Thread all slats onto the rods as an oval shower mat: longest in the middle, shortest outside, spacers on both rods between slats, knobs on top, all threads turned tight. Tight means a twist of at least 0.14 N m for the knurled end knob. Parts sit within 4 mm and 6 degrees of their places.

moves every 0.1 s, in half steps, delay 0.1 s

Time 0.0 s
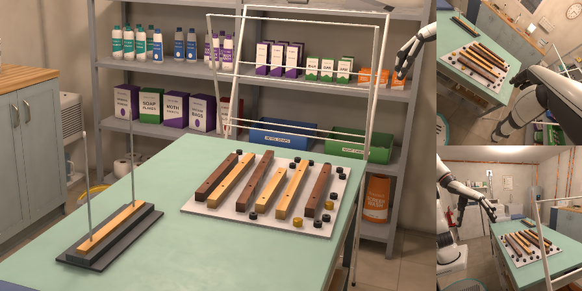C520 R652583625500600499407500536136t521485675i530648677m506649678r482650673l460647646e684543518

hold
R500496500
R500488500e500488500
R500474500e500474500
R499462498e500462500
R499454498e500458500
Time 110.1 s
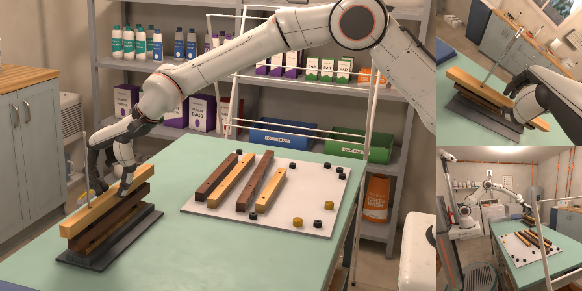C520 R439633539499600502408498539035t521539676i534595678m509596677r486560582l469558574e564529501

R565460476t500499501i499501500l501497505
R571464474r500500503l501498504
R560472477
R543478484r500500503l501500502
R524490492r500500503l500501502
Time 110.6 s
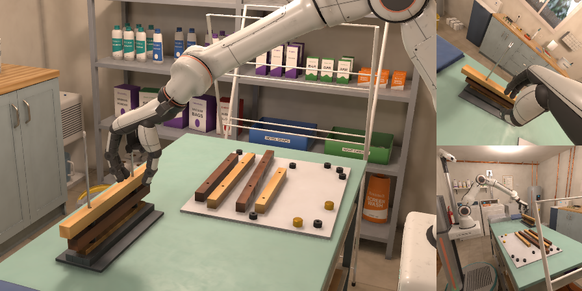C520 R455623532498600502408497539040t521536677i533597678m509597678r486559590l470554582e578515496

hold
Rr500499502l500501502
hold
Rr500499501
Rt500494501i500507502m500495497
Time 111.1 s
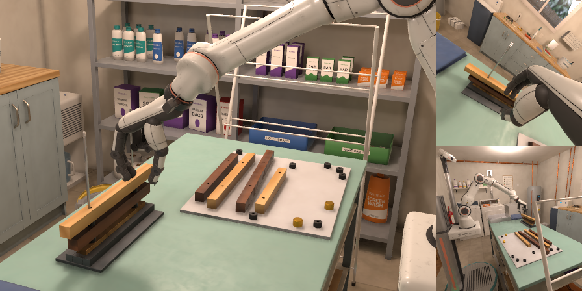C520 R458622531499600502408498539040t521536677i533597678m509597678r486558593l470556585e581514495

Rt500479502i497524503m498476480
Rt500464501i495538501m499467455
Rt501462499i493538497m500475442
Rt501473497i492525495m502491454
Rt500484496i493511496m501498480
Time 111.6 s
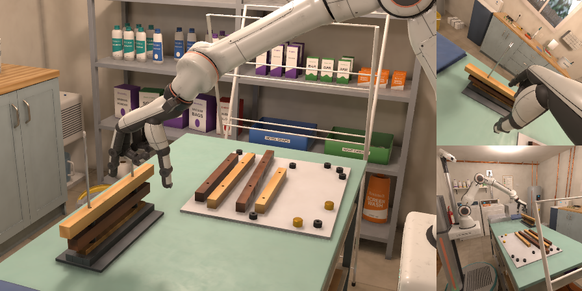C520 R458622531499600502408499539085t521495678i527642679m508562620r486558594l470556585e581514495

Rt500492498m501500492
Rt500496499m500500496
Ri500501500
R503498500t500507502i500493502
R522504506498496501500t500512501i500485502
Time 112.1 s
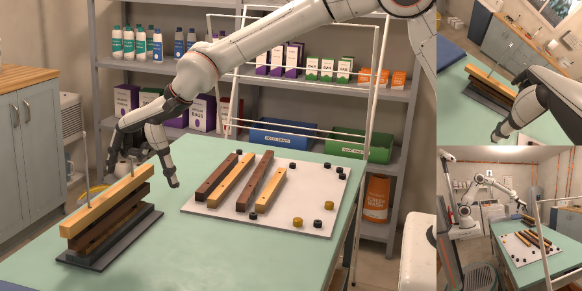C520 R458622531499600502408499539099t522484675i521648676m509562605r486558594l470556585e581514495

R544510512496490501500t500511501i500484501
R562514518494488499500t500511500i500489500
R566516517494486499500t500511500i500489500
R566518517493484500500t500512500i500488500
R566518517492484499500t500511500i500488500
